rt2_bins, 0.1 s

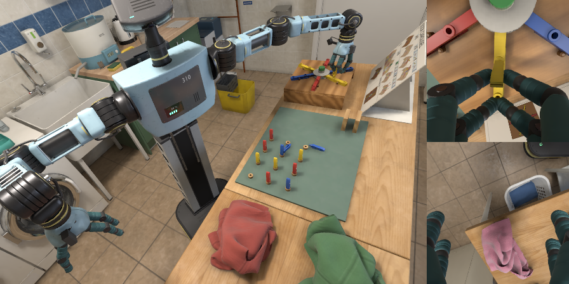R 360 -440 258, 0 0 -100, 0 100 0, 112, tips 19 -66 131, 19 66 131, -19 66 131, -19 -66 131. L 248 756 150, -1 -6 -100, 12 99 -6, 5, tips 18 10 130, 19 -11 131, -19 -5 130, -19 4 130. Base. Camera 802 -257 776, -66 32 -68, 58 79 -19

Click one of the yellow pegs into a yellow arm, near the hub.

0 128 128 128 128 128 128 0 128 128 128 128 128 128 128 128 128 128 128 128 128 128 125 128 128 128 255 128 128 128 128 128 128 128 128 128 128 128 128 128 128 128
